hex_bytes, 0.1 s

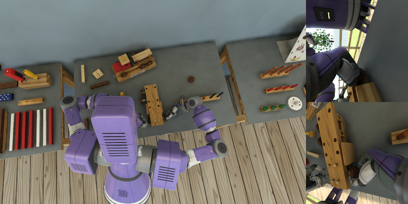R 87 1139 189, -72 28 -64, -10 86 49, 26, tips 15 19 124, 15 75 125, 6 45 63, -10 43 56. L -47 1135 157, 70 71 12, -18 0 98, 0, tips 21 -44 80, 17 -48 125, 6 -44 75, -10 -40 66. Base. Camera 1181, 0 97 25, 100 0 0

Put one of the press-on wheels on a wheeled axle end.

80F806817800800800E17800800800800800800800800800800800800800800800800800800FFF800800800800800800800800800800800800800800800
